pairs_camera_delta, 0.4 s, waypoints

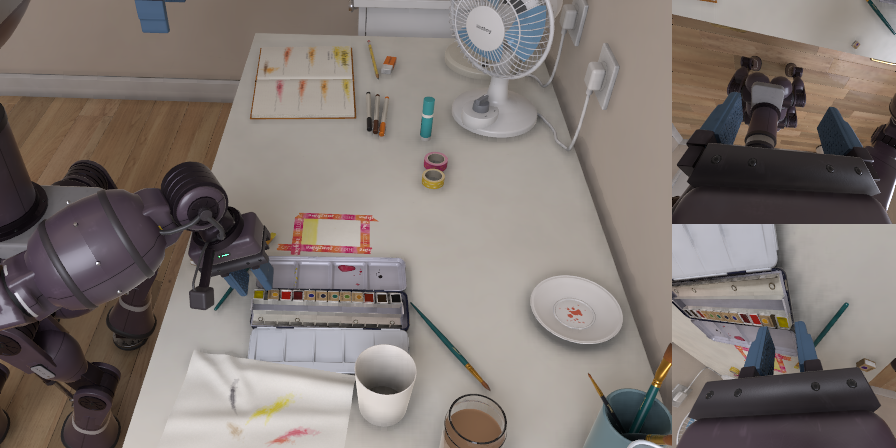R -116 77 966, 35 64 68, -94 24 25, 28. L -254 -319 1003, 0 74 67, -6 67 -74, 94. Camera 1485, 0 -74 -67

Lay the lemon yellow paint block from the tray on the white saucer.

R: position x=-1 y=+12 z=+11 rotation rx=-0.1 ry=+0.3 rz=-0.4 | L: position x=+0 y=+0 z=+0
